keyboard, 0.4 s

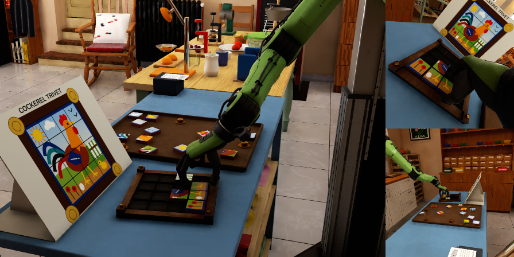R 23 563 1041, -2 100 0, -100 -2 0, 56, tips 15 11 125, 24 82 126, 6 81 125, -10 42 59. Base. Camera 605, 0 37 93, 100 -1 0

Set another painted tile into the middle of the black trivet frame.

> d10 r22 w24 q13 j4 x1 thumb 0 4 0 ring 0 -2 5
